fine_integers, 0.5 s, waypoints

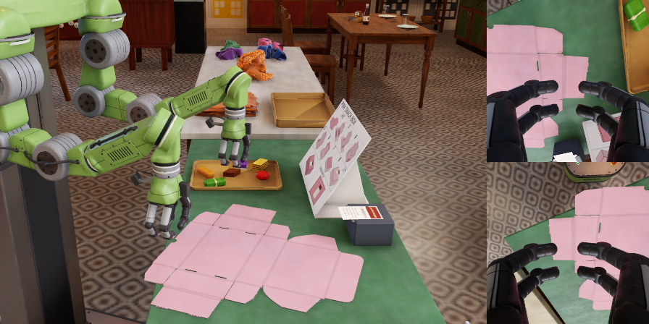R 486 -211 172, 0 0 -100, 1 100 0, 24, tips 18 -20 130, 18 20 130, -18 20 130, -18 -20 130. L 486 219 172, 0 0 -100, 0 100 0, 24, tips 18 20 130, 18 -20 130, -18 -20 130, -18 20 131. Base. Camera 999 -1158 797, -31 87 -39, 94 34 1
48576,-21088,17194,-105,-31385,-32,2425,1842,-2025,13034,1842,2000,13038,-1842,2000,13038,-1842,-1993,13013,48626,21920,17229,-44,-31408,14,2420,1842,2017,13022,1842,-2003,13048,-1842,-1972,13036,-1842,1954,13055,0,0,0

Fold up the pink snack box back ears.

61563,-19369,4627,-17,-31365,-1988,2387,1842,-2097,13049,1842,2027,13051,-1842,2028,13050,-1842,-1959,13028,61717,20628,4591,-29,-31353,2017,2393,1842,1935,12947,1842,-2028,13060,-1842,-1999,13049,-1842,1981,13068,-6,9,1
